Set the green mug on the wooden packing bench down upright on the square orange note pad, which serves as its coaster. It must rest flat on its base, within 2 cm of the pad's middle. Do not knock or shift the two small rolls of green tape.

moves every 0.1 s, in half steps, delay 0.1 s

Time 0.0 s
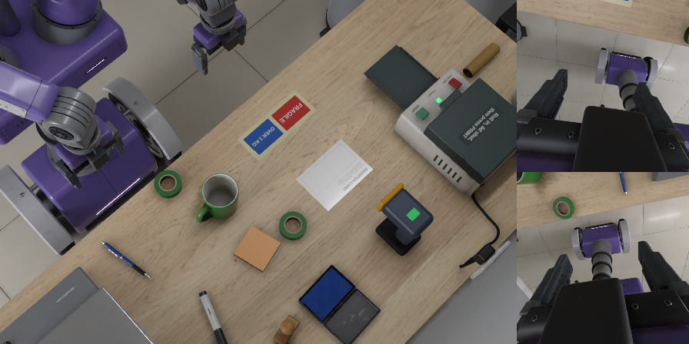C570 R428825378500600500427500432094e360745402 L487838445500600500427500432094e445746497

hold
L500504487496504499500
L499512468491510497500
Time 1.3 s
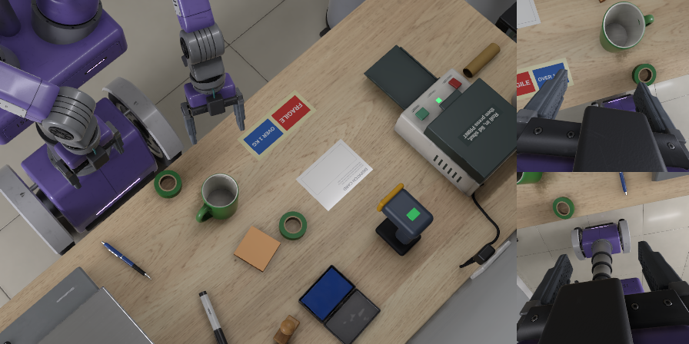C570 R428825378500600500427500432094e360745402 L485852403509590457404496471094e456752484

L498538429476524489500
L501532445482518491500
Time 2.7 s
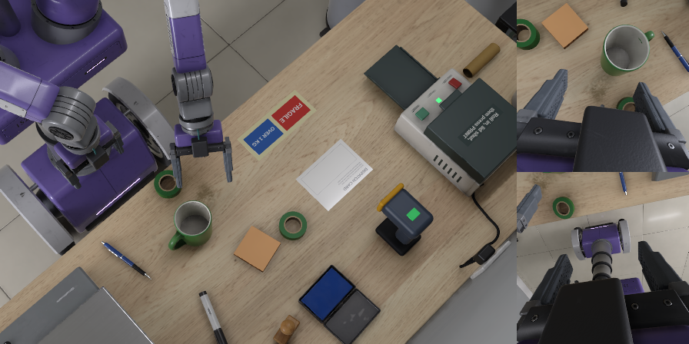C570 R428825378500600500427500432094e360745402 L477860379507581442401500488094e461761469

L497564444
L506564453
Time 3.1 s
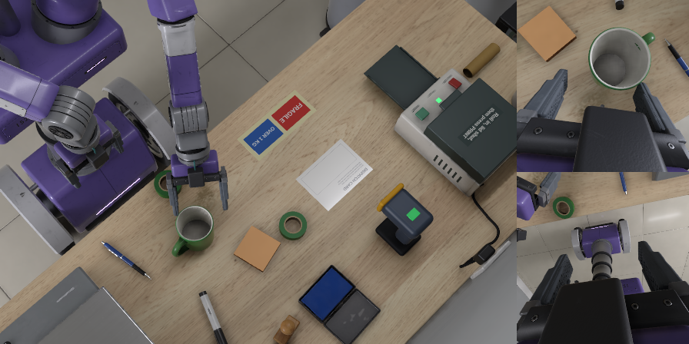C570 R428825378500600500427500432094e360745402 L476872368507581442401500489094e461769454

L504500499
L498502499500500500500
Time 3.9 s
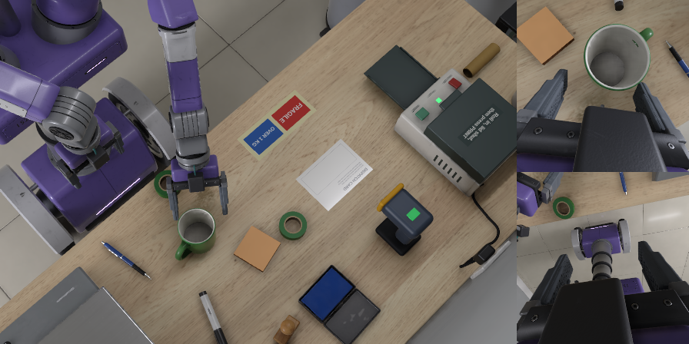C570 R428825378500600500427500432094e360745402 L475873367506581442401500488094e461771452

L490500481500500500500
L494500487
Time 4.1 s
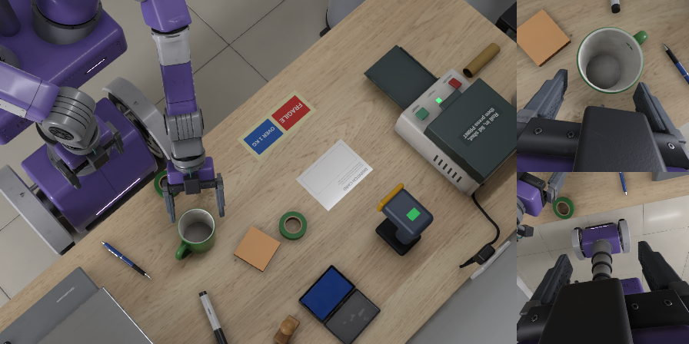C570 R428825377500600500427500432094e360745402 L473873366508581441401501488094e458770450

hold
hold
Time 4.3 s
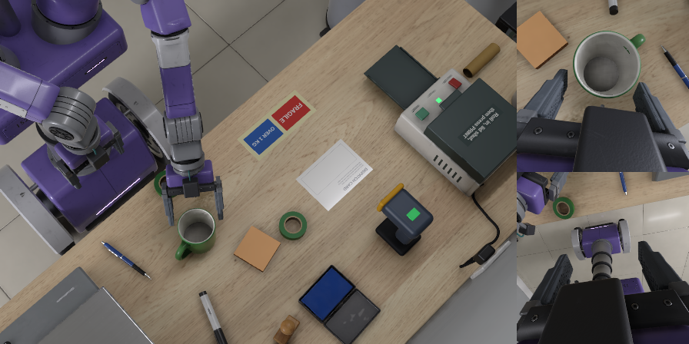C570 R428825377500600500427500432094e360745402 L473873365507581442401500488094e458771449

hold
L503508486
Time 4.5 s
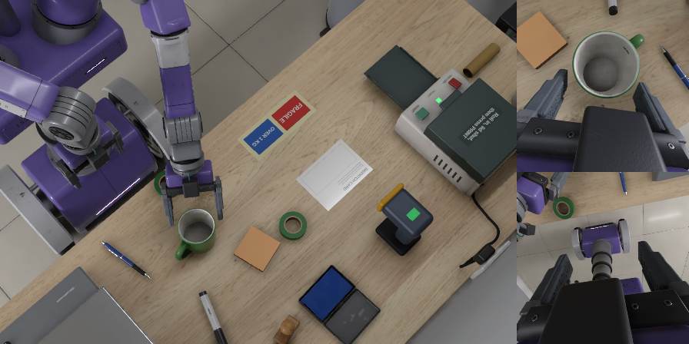C570 R428825378500600500427500432094e360745402 L473873365507581442401500488094e458770449

L506516472
L506520466
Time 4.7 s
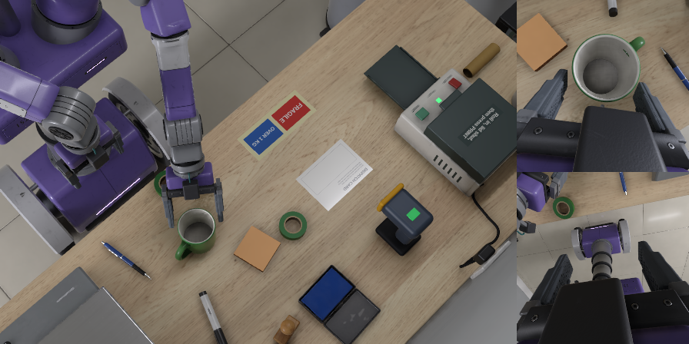C570 R428825378500600500426500432094e360745402 L473874363507581441401500488094e458771448

L503520467
L503516474
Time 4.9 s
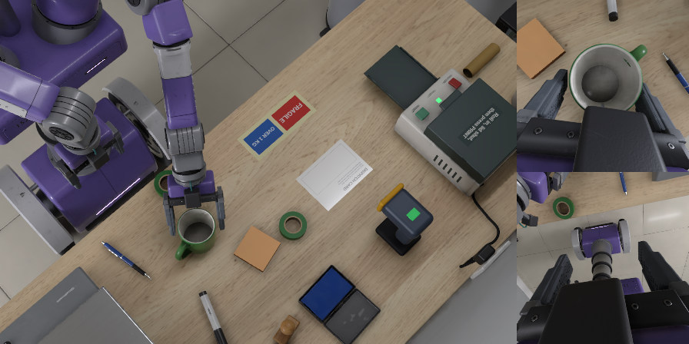C570 R428825377500600500427500432094e360745402 L474876359507581442401500488094e458774446

L502512482
L502506490
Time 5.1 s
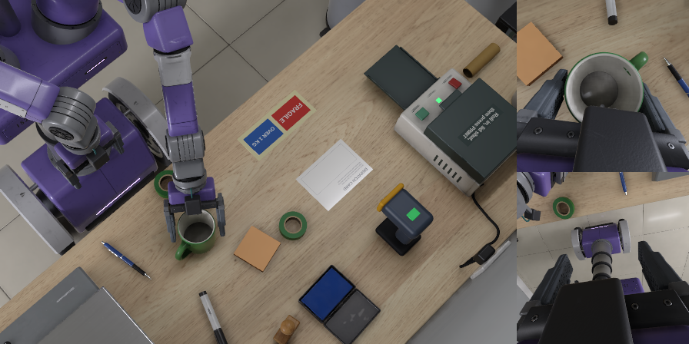C570 R428825377500600500427500432094e360745402 L474877356507581442401500488094e458777443

hold
hold
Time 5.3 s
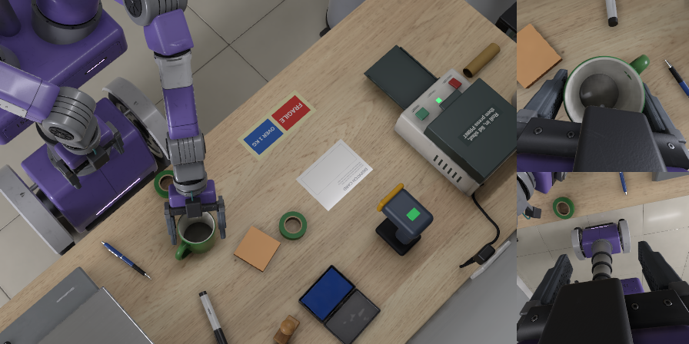C570 R428825377500600500427500432094e360745402 L474878355507581442401500488094e459778442

L500498500500500500474
hold
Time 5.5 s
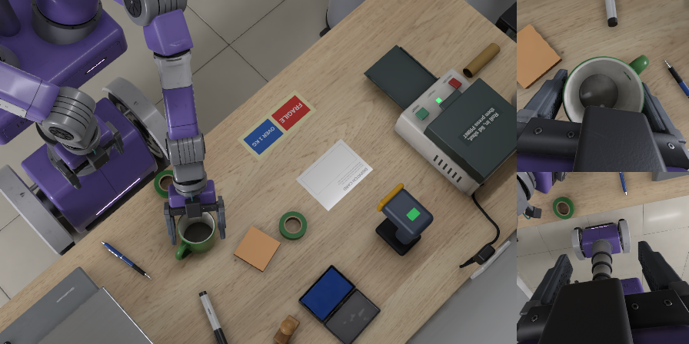C570 R428825377500600500426500432094e360745402 L474878355507581442401500488094e458778442

L502500501
hold
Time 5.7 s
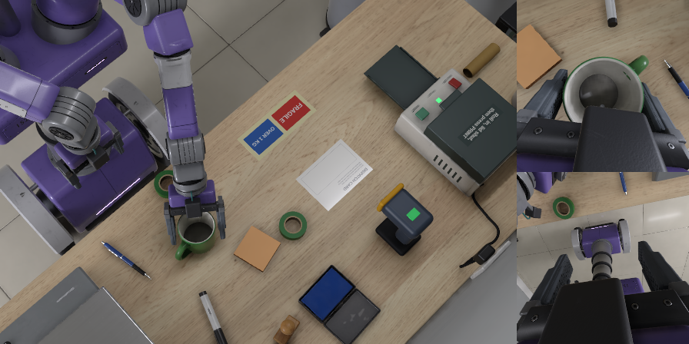C570 R428825377500600500427500432094e360745402 L474878355507581442401500488090e458778442

hold
hold
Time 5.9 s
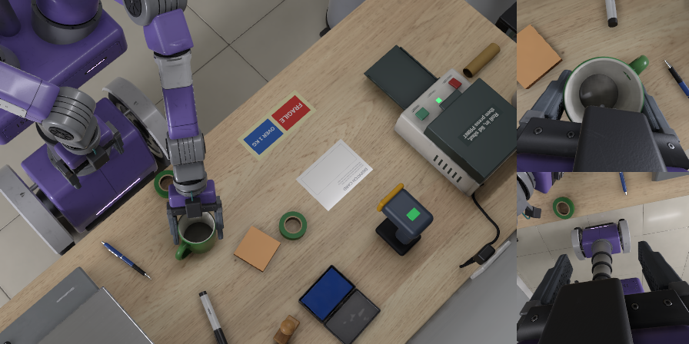C570 R428825377500600500427500432094e360745402 L474878355507581442401500488083e458778442

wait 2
L500486500
L502472501
L510454495
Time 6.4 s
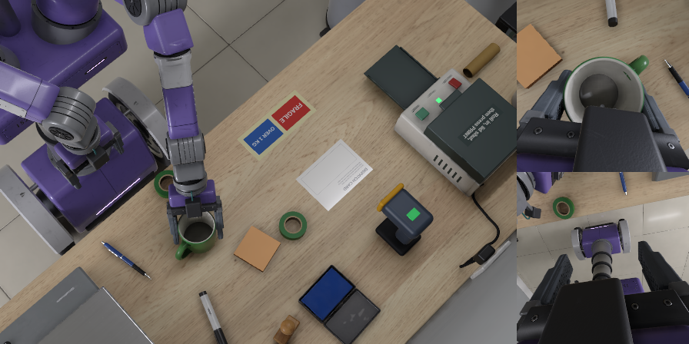C570 R428825377500600500427500432094e360745402 L474877356507581442401500488083e458778443

L525448494
L553450488
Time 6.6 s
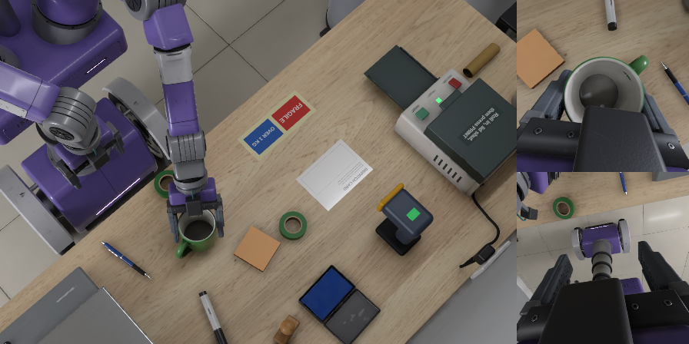C570 R428825377500600500427500432094e360745402 L475873355507581442401500488083e459776445

L576466483
L592482482
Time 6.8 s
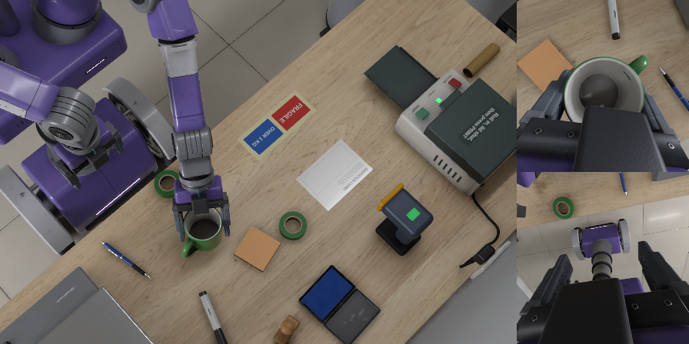C570 R428825377500600500427500432094e360745402 L480868354507581442401500488083e461776447

L592494482
L583502483
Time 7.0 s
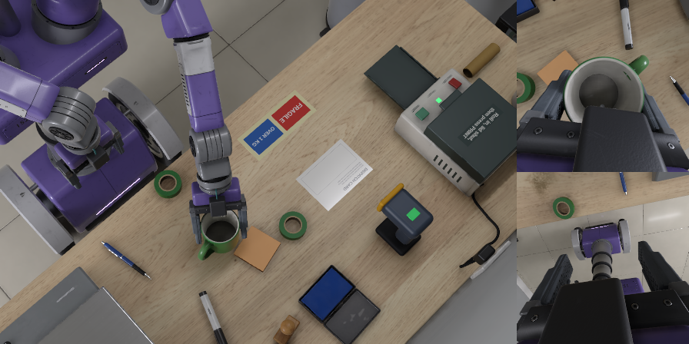C570 R428825377500600500427500432094e360745402 L489866352507581442401500488083e466781449

L567508486
L548514490
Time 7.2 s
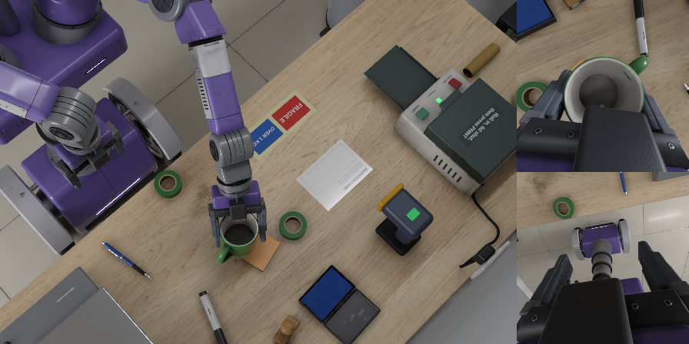C570 R428825377500600500427500432094e360745402 L499866350507581442401500488083e470788448

L531516492
L514510497
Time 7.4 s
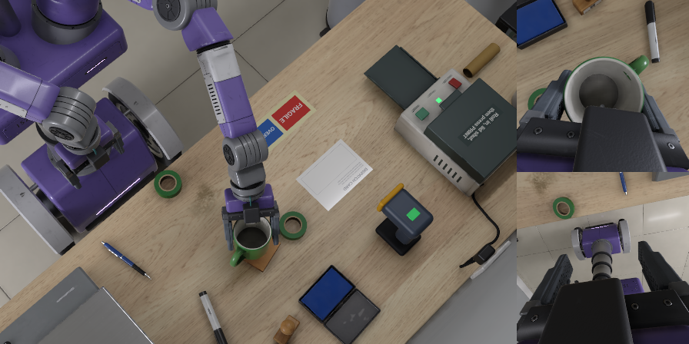C570 R428825377500600500427500432094e360745402 L504868349507581442401500488083e471794447

L504502499
hold
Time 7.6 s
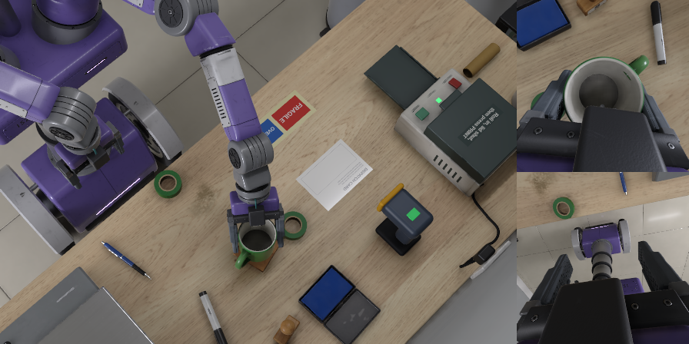C570 R428825377500600500427500432094e360745402 L506869349507581442401500488083e472796447

hold
L500512500
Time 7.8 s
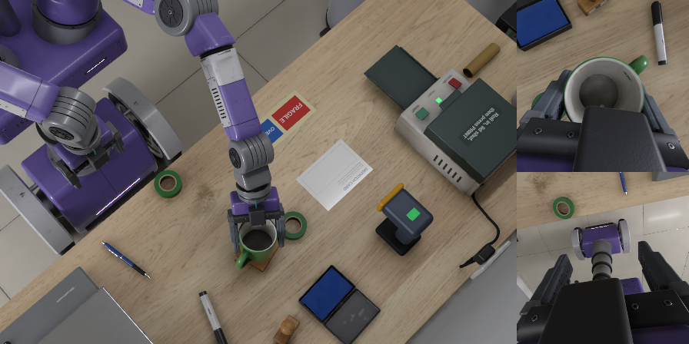C570 R428825377500600500427500432094e360745402 L506869349507581442401500488083e472796447

L500524500
L499528502
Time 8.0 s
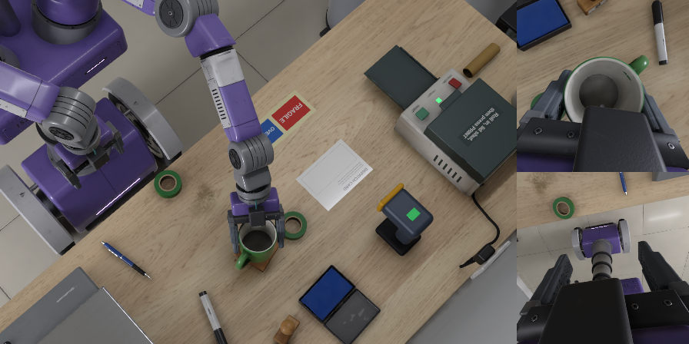C570 R428825377500600500427500432094e360745402 L506871348507581442401500488083e472797446

L500520500
L500514500
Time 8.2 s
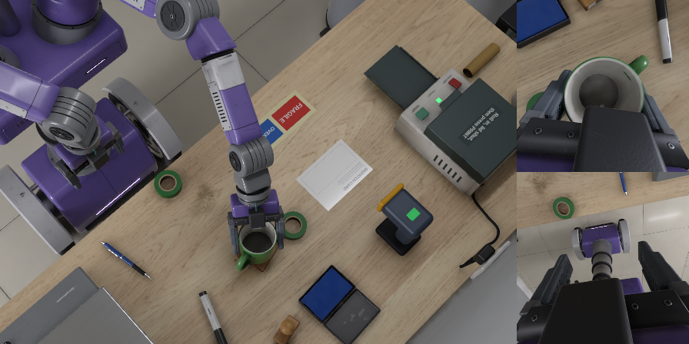C570 R428825377500600500427500432094e360745402 L506874349507581442401500488083e472799446

L500508500
hold
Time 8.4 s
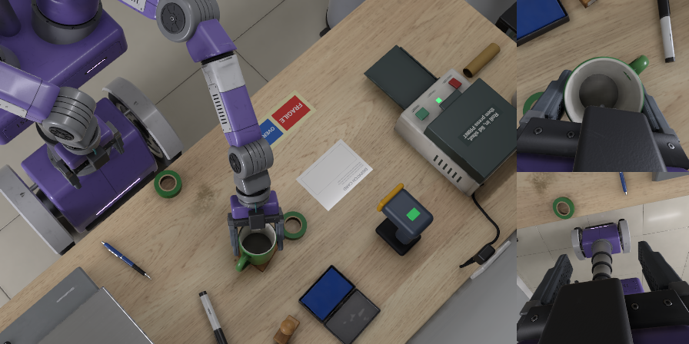C570 R428825377500600500427500432094e360745402 L506875348507581442401500488083e472800446

hold
L500504500500500500514
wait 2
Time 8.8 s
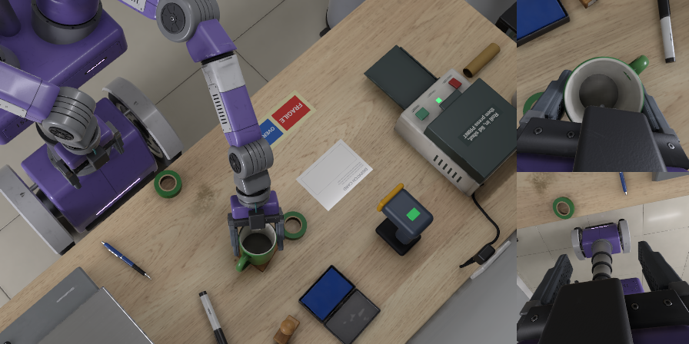C570 R428825377500600500427500432094e360745402 L506875348507581441401500488083e472800446

hold
L500500500
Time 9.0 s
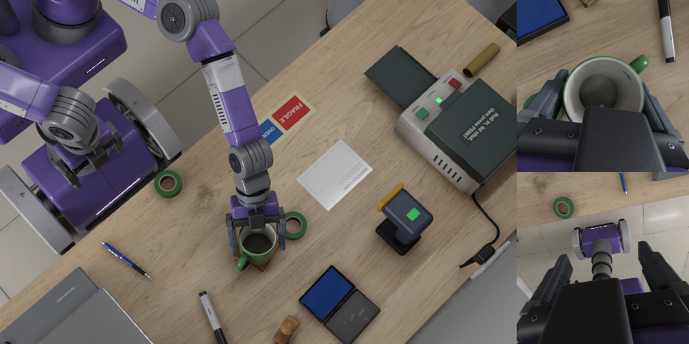C570 R428825378500600500427500432094e360745402 L506876348507581441401500488094e472800446

hold
L499490508
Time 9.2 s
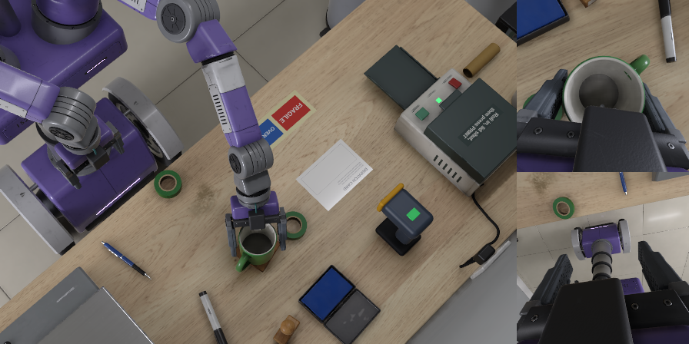C570 R428825377500600500427500432094e360745402 L506876348507581441401500488094e472800446

L498474518
L497450533
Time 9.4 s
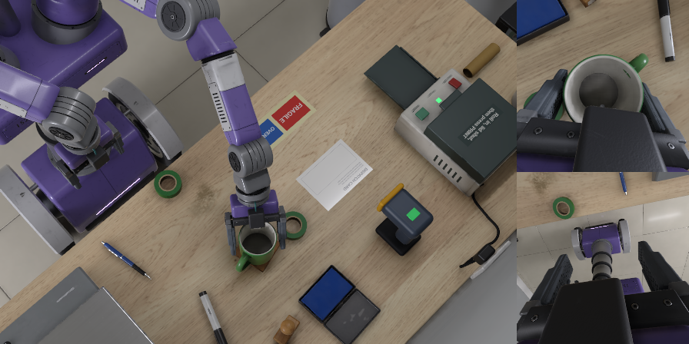C570 R428825377500600500427500432094e360745402 L506874349507581441401500488094e472799446

L493426549
L494410557
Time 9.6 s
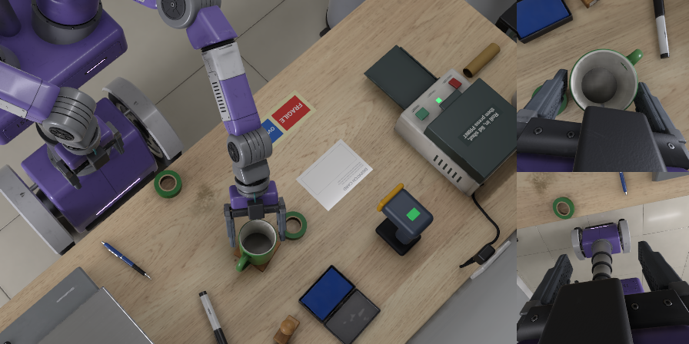C570 R428825377500600500427500432094e360745402 L506868353507581441401500488094e473794449

L492406557
L493414549
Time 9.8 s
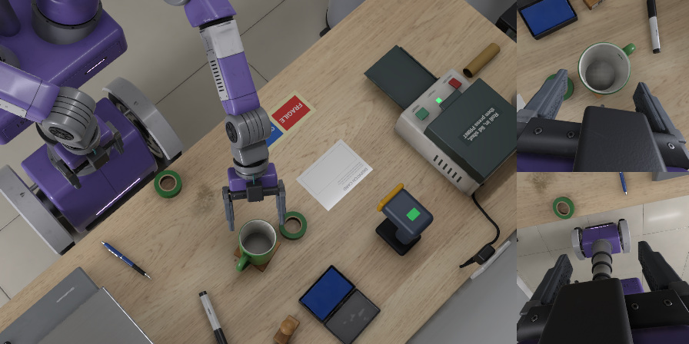C570 R428825378500600500426500432094e360745402 L505858360508581441401500488094e473785456

L495430537
L496454522
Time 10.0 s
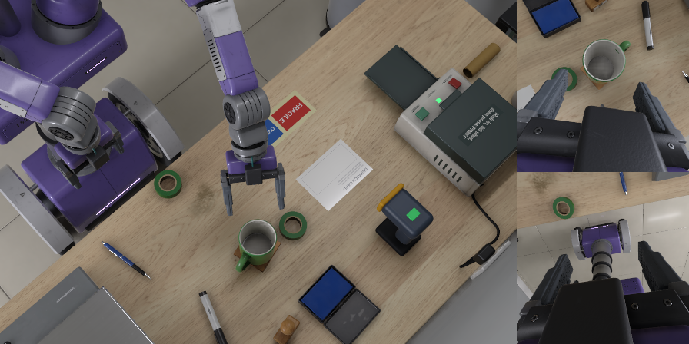C570 R428825378500600500426500432094e360745402 L504850365508581441401500488094e472777462

L497480509
hold
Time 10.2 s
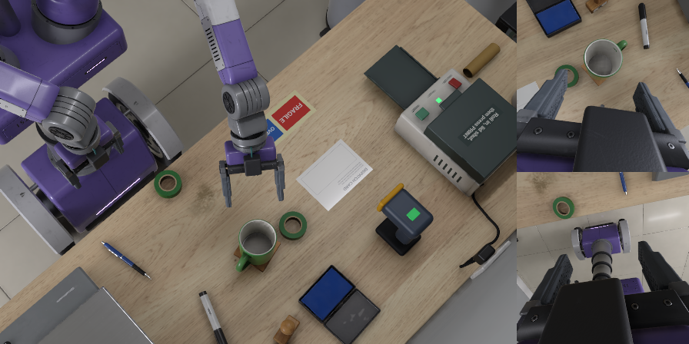C570 R428825378500600500427500432094e360745402 L504845367507581441401500488094e471773465

hold
hold
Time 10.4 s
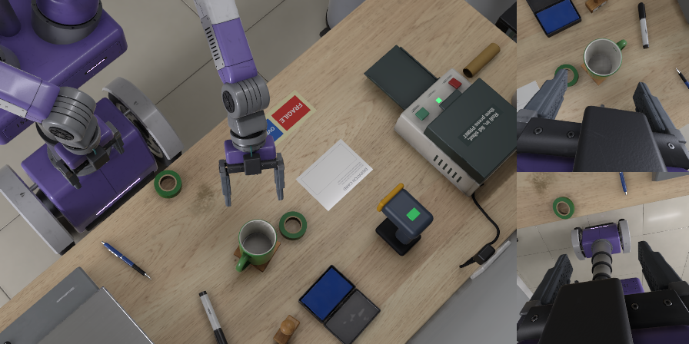C570 R428825377500600500427500432094e360745402 L504845367507581441401500488094e470773465

hold
hold
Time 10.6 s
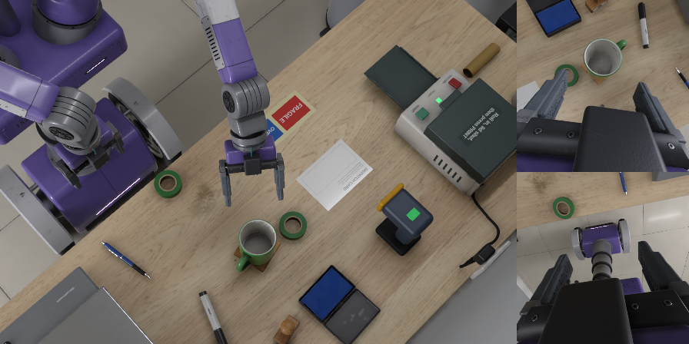C570 R428825378500600500427500432094e360745402 L504845367507581441401500488094e470773465

hold
hold
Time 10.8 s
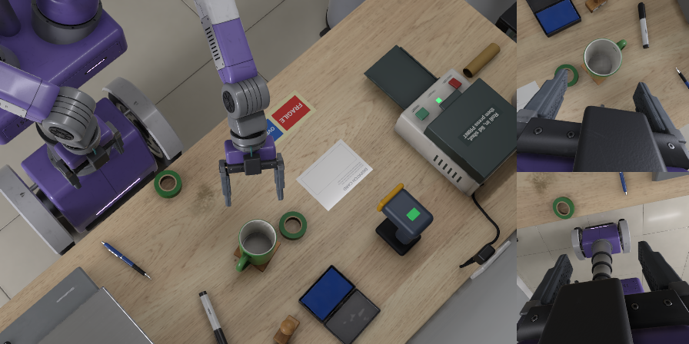C570 R428825378500600500427500432094e360745402 L504845367507581441401500488094e470773465

hold
hold
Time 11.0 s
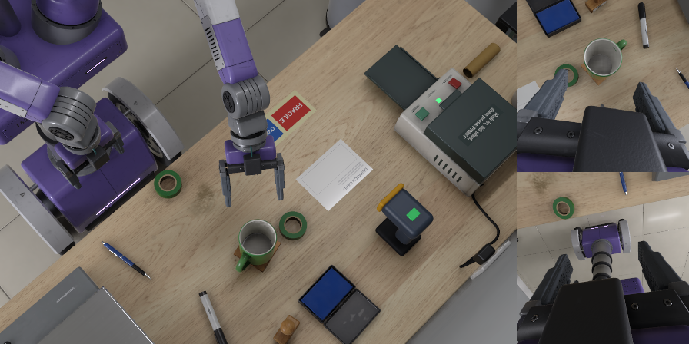C570 R428825378500600500427500432094e360745402 L504845367507581441401500488094e470773465

done
